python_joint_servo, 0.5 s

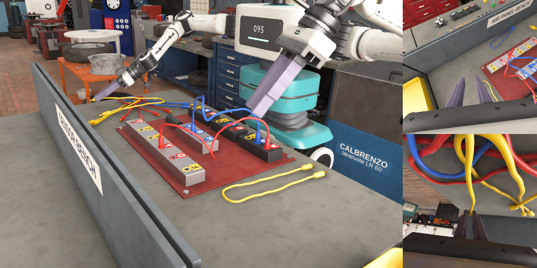R joints 94 82 -123 108 10 -40 -85, 563 -500 925, 81 -25 -53, 29 96 0, 14. L joints 107 85 -82 109 99 -79 2, 482 384 1133, 51 -23 -83, -41 -91 0, 30. Torso joints 385. Base. Camera 895 838 1342, -49 -77 -41, -85 53 1
right.servo_j([1.649, 1.429, -2.144, 1.894, 0.172, -0.693, -1.486])
right.gripper.move(0.014)
left.servo_j([1.873, 1.481, -1.433, 1.904, 1.728, -1.375, 0.031])
left.gripper.move(0.030)
torso.move(0.385)
base.move(0.000, 0.000, 0.000)

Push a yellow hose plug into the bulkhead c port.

right.servo_j([1.912, 1.204, -1.985, 1.881, 1.066, -1.180, -1.904])
right.gripper.move(0.000)
left.servo_j([1.873, 1.481, -1.433, 1.903, 1.728, -1.375, 0.030])
